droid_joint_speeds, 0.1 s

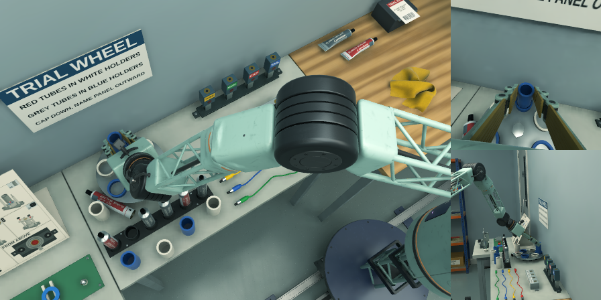R joints -53 65 81 -97 35 134, 837 743 1005, 76 7 -64, 8 -100 0, 43. Torso joints 333. Base. Camera 263 751 2099, 31 -24 -92, -53 -85 4

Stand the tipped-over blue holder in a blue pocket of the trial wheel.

[0.01, 0.03, 0.00, -0.06, 0.00, 0.07, 0.77, 0.000, 0.000, 0.000, 0.00]
